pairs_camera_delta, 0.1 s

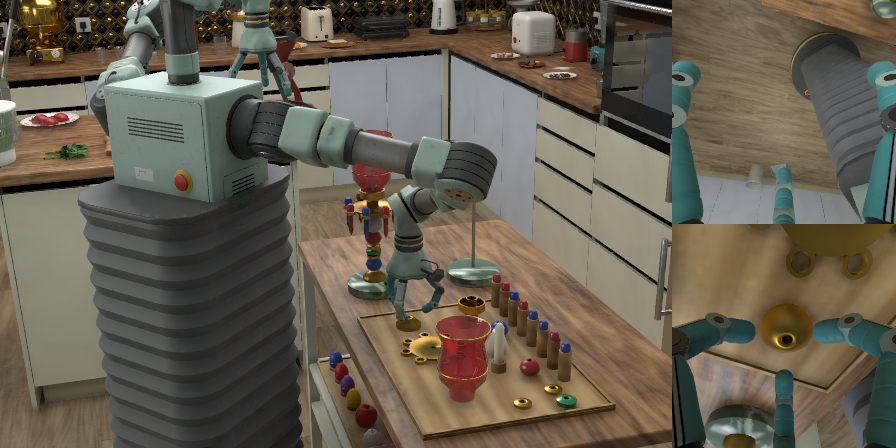R 157 189 1919, 4 94 34, -99 8 -10, 54, tips 0 -35 136, 30 18 136, -30 18 136. L -184 -332 2193, 4 94 34, 83 16 -53, 142, tips 0 82 147, 71 -41 147, -71 -41 147. Base. Camera 883, -4 -94 -34

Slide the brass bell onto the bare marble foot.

R: position x=+0 y=+5 z=+1 grip=+1 thumb thumb_x=+0 thumb_y=+0 thumb_z=+0 index index_x=+0 index_y=+0 index_z=+0 middle middle_x=+0 middle_y=+0 middle_z=+0 | L: rotation rx=+0.0 ry=+0.0 rz=-0.1 | base forward=+0 left=+0 turn_left=+0.0
